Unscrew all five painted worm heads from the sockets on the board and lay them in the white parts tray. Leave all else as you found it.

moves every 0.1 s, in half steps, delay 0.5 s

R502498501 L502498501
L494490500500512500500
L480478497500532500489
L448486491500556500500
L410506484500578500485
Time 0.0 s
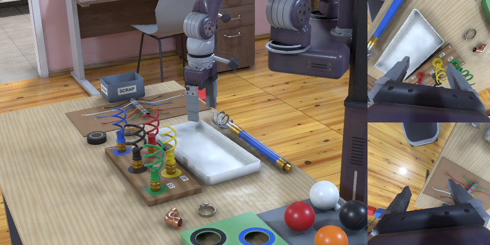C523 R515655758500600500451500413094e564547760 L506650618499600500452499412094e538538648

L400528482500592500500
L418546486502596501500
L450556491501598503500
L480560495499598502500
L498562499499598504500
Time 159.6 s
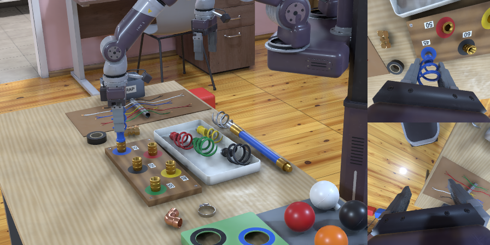C523 R515655758500600500451500413094e563546760 L447671650499600500516500401044e501571663

L508494496500374500500
L508492496500376500500
L508490496500374500500
L510490497500374500500
L510490497500382500500
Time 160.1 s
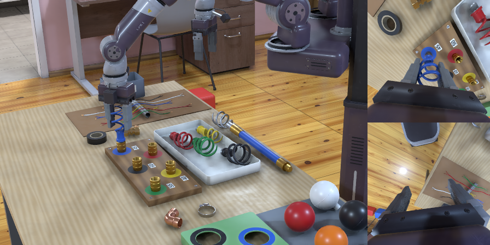C523 R515655758500600500451500413094e563546760 L447671651499600500595501470044e501571663

L510490497500424500500
L510490497500468500500
Le492496499
hold
hold
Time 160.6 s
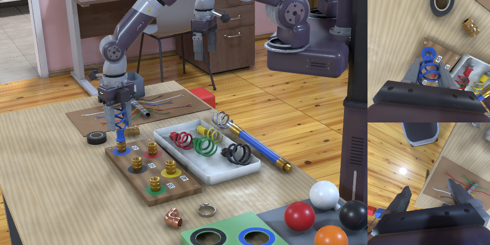C523 R515655758501600500451500413094e563546760 L447671650499600500569500572044e501571663

L509494499500498500512
L509496499500508500500
L507498498500548500500
L502500501500594500500
L499500502500618500500
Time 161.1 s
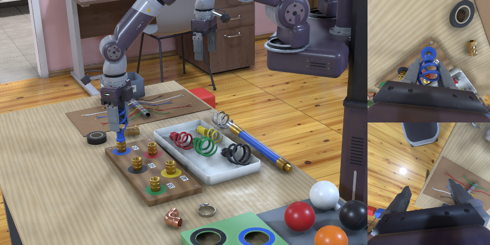C523 R515655758501600500451500413094e563546760 L447671650499600500541500591044e501570663

L501498503500622500500
L504498501500624500500
L504496499500624500500
L503496499500624500500
L502496501500622500500
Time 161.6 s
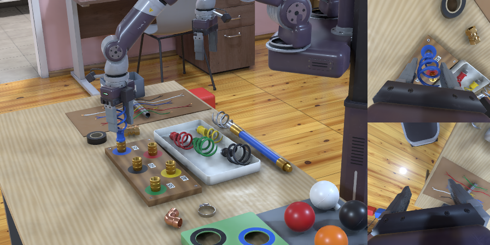C523 R516655758500600500451500413094e563546760 L448671650499600500570500572056e501571663

L502498501500622500500
L502498501500622500500
L502498501500622500500
L504496501500624500500
L504496501500624500500
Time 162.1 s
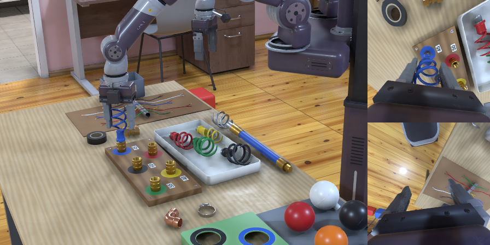C523 R515655758500600500451500413094e563546760 L447671650499600500595501468056e501571663

L502496501500624500500
L502498501500622500500
L502498501500624500500
L504498501500622500500
L504496501500622500500
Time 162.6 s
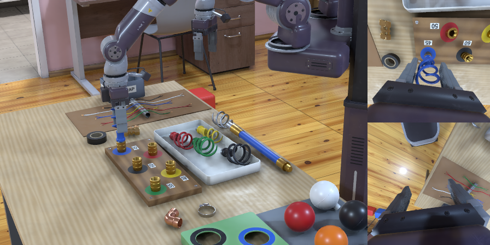C523 R515655758500600500451500413094e563546760 L447671650499600500514500401056e501571663

L504496501500624500500
L502496501500622500500
L502498501500622500500
L502498501500624500500
L504498501502624501500
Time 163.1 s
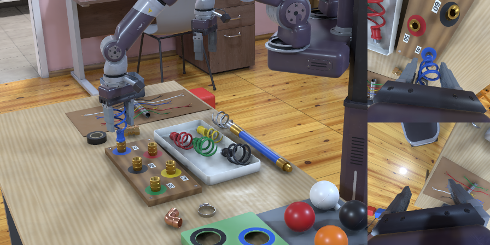C523 R515655758500600500451500413094e563546760 L447671650499600500417500445056e501571663

L504498501502614501482
L503498499500570500500
L503496499499514502500
L505496498500450500500
L505496498498402499500
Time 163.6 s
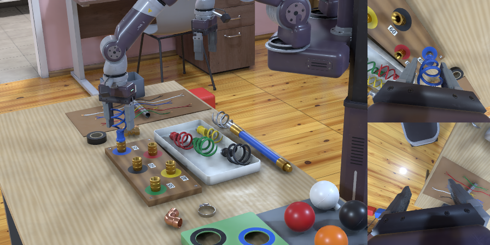C523 R515655758500600500451500413094e563546760 L447671650500600500414500551056e501571663

L505496498498380499492
L506496496498374499500
L506496496499376497500
L508496496499374497500
L508496496499374497500
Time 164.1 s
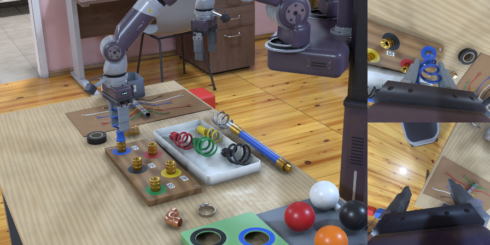C523 R515655758500600500451500413094e563546760 L447671651499600501440499580045e501571663

L508496496499376497500
L510496497499376497500
L510496497501374498500
L510496497501374498500
L510496497501374498500
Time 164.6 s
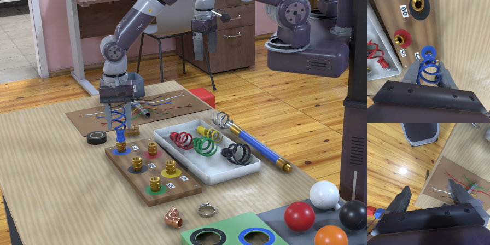C523 R515655758500600500451500413094e563546760 L447671651498600501401499483044e501571663

L511496498503376499500
L511496499503378499500
L511496499503374499500
L511496499502376501500
L511496499502376501500
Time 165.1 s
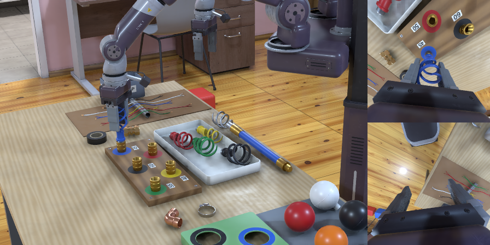C523 R515655758501600500451500413094e563546760 L446671650499600499472499404044e501571664

L509496499502374501500
L508494501500374500500
L508494501500376500500
L508492501500376500500
L508490501499374502500
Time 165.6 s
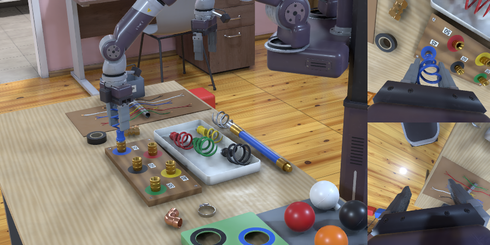C523 R515655758501600500451500413094e563546760 L446671650500600499573500432044e501571664

L506490500499374502500
L506490500499382502500
L506490500499426502500
L506490500500468500500
hold
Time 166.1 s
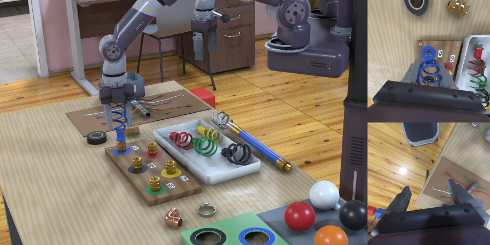C523 R515655758501600500451500413094e563546760 L447671650500600500593500536044e501571663

hold
L506494500497498501511
L506496500497506501500
L504498499500548500500
L502500501501594498500
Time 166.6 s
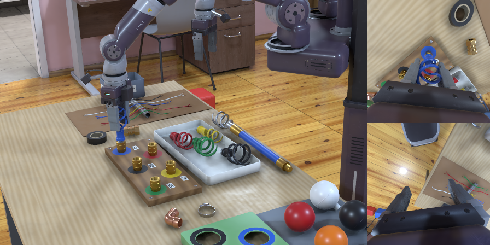C523 R515655758501600500451500413094e563546760 L447671650500600501542499591044e501571663

L500500500500618500500
L500498500502622501500
L502496501502622501500
L504496501502624501500
L504498501500622500500
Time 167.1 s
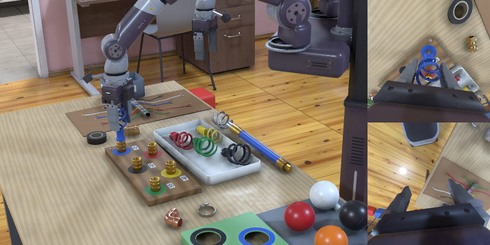C523 R516655758500600500451500413094e563546760 L448670650500600500553500585055e501571663

L502498501500622500500
L502498501500622500500
L502498501500622500500
L504498501500624500500
L504496501502622501500
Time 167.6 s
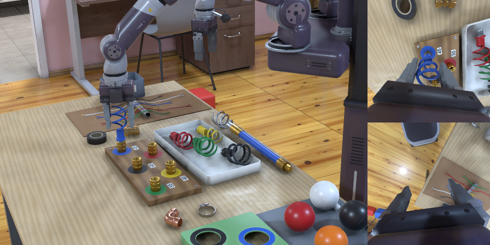C523 R515655758500600500451500413094e563546760 L447670650500600500600500491055e501571663

L504496499502622501500
L503498499500624500500
L502498501500622500500
L501496503500624500500
L504496501500622500500
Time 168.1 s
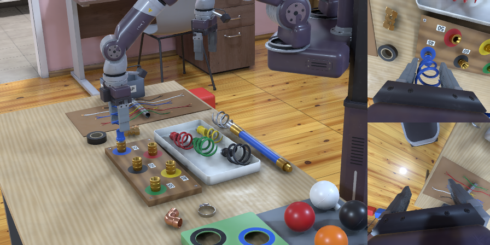C523 R515655758500600500451500413094e563546760 L447671650500600500535500406055e501571664

L504498501500622500500
L504498501500624500500
L502498501502622501500
L502496501502622501500
L503496499499622502500
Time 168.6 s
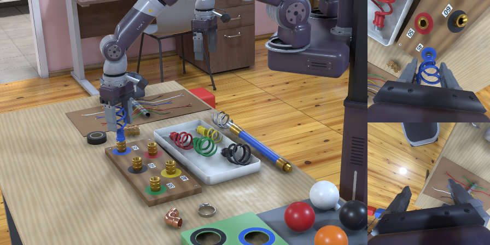C523 R515655758500600500451500413094e563546760 L447671650500600501440500420055e501571663

L504496501499622502500
L504498501502614501482
L502498501502568501500
L503498499500514500500
L507498498500450500500
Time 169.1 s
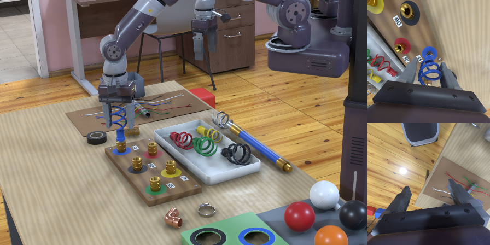C523 R515655758500600500451500413094e563546760 L447671650500600501405500530055e501572663

L507498498500402500500
L507498498500378500493
L507498498500376500504
L507498498501376498500
L507498498501374498500
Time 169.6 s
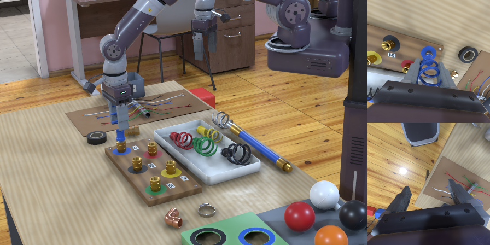C523 R515655758500600500451500413094e563546760 L447670650500600500450500586043e501571664

L507498498500376500500
L507498498500374500500
L507498498500374500500
L507498498500374500500
L507498498500376500500
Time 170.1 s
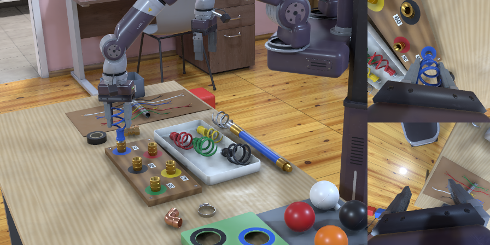C523 R515655758500600500451500413094e563546760 L447670650499600500400499505043e501571664

L507498498500376500500
L507498498499374502500
L507498498499374502500
L507498498500376500500
L507498498500376500500
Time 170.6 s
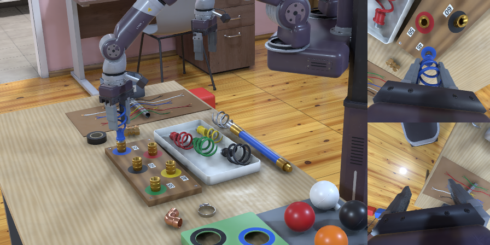C523 R515655758500600500451500413094e563546760 L447670650500600500452500412043e501571664

L507498498500374500500
L507498498500376500500
L507496498500376500500
L507494498498374499500
L507494498498374499500
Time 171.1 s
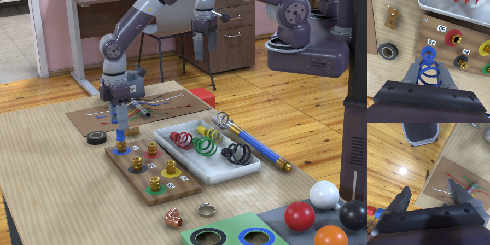C523 R515655758500600500451500413094e563546760 L447670650500600500557500418043e501571664

L507492498500376500500
L507492498500376500500
L507492498500384500500
L507492498500424500500
L507492498500470500500
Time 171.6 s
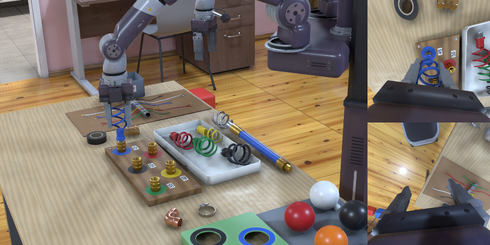C523 R515655758501600500451500413094e563546760 L447670650500600500599500516043e502571664

hold
hold
L507496498500498500513
L507498498500506500500
L504498499500548500500
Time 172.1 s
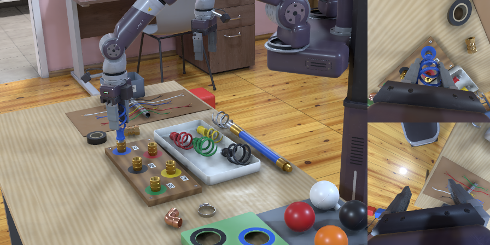C523 R515655758501600500451500413094e563546760 L447670650500600500543500590043e502571664

L502500501500594500500
L501500503500618500500
L501498503502624501500
L502496501502622501500
L503496499502622501500
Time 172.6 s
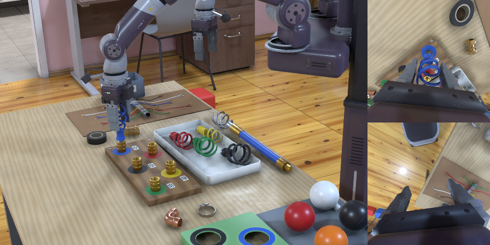C523 R516655758500600500451500413094e563546760 L447670650500600500543500590056e502571663

L504496499500622500500
L504498501500622500500
L501498503500622500500
L502498501502622501500
L502496501502622501500
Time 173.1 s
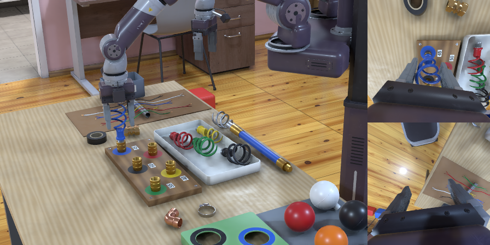C523 R515655758500600500451500413094e563546760 L447670650500600500599500513056e502571663

L504496499500622500500
L504498501500624500500
L504498501500622500500
L502498501500622500500
L502496501500624500500
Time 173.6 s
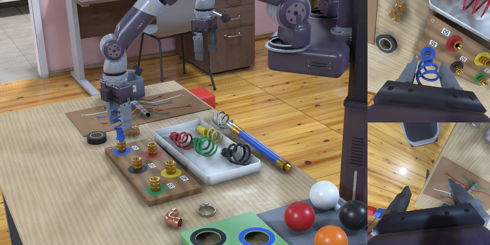C523 R515655758500600500451500413094e563546760 L447670650500600500555500417056e502571663

L502496501502622501500
L504496501502622501500
L504498501500624500500
L502498501499622502500
L502498501499622502500
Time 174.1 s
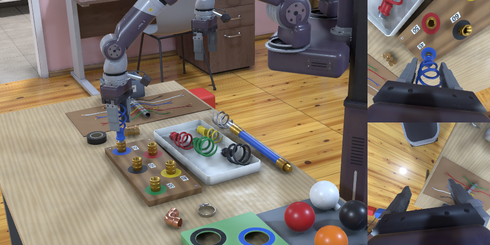C523 R515655758500600500451500413094e563546760 L447670650500600500449500414056e502571663

L504498499500622500500
L504496501500624500500
L502496501502614501481
L502498501502568501500
L505498498500514500500
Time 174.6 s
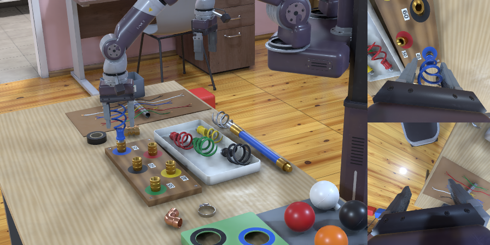C523 R515655758500600500451500413094e563546760 L447670650500600500400500508056e502571664

L505498498500450500500
L505498498500404500493
L505498498500380500500
L506498496498376499500
L506498496498376499500
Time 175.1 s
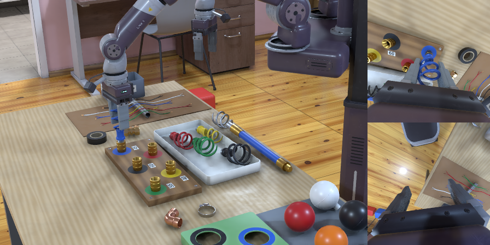C523 R515655758500600500451500413094e563546760 L447670651500600500450500587044e502571664

L506498496498374499500
L508498496498374499500
L508498496498374499500
L510498497500372500500
L510498497500374500500
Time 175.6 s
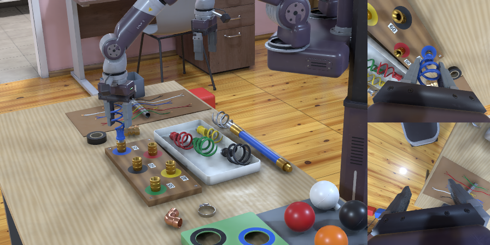C523 R515655758500600500451500413094e563546760 L447670651499600501404499528044e502571664

L510498497500374500500
L510498497500376500500
L511498498500374500500
L511498498500374500500
L509498499501376498500
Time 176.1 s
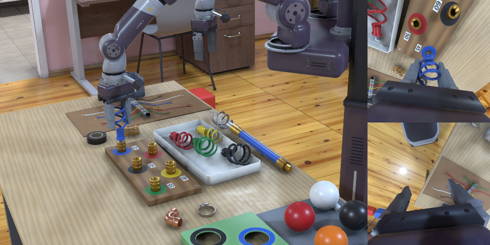C523 R515655758501600500451500413094e563546760 L446670651499600500433500426044e502571664

L509498499501376498500
L509496499500374500500
L509496499500376500500
L509494499500376500500
L509494499499376497500
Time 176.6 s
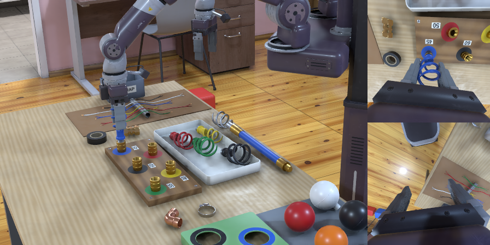C523 R515655758501600500451500413094e563546760 L447670650499600500538500407044e502571664

L509492499501374498500
L509492499501372498500
L509490499501376498500
L507490498501384498500
L507490498501426498500
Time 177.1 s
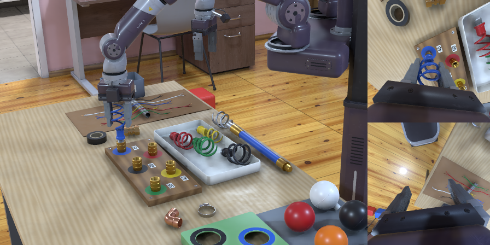C523 R515655758501600500451500413094e563546760 L447669650499600500600501493044e502571664

L507490498500470500500
L506490500500492500500
hold
hold
L507494498500498500512
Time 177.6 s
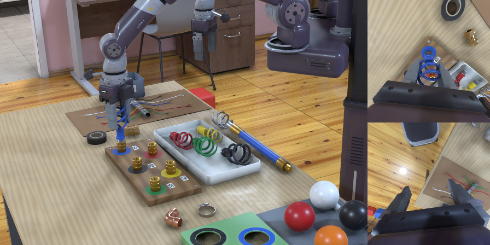C523 R515655758501600500451500413094e563546760 L447669650499600500552500585044e502570664

L507496498500506500500
L504498499502548501500
L501502503502594501500
L499500502500618500500
L502498501500622500500
